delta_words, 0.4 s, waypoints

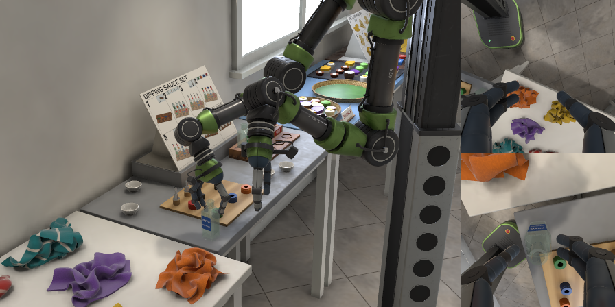R -71 862 1576, 1 100 0, -81 1 58, 58, tips 0 -38 145, 12 37 146, -12 37 147. L 59 656 1247, 0 100 0, -17 0 -99, 59, tips 0 38 145, 12 -38 146, -12 -38 146. Base. Camera 968, -1 40 92, 100 1 0

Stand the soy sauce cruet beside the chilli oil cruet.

R down 23 near 1 tipaway 0 open 1t500500500i500500500m500500500 L right 0 open 1t500500500i500500500m500500500 B500500500
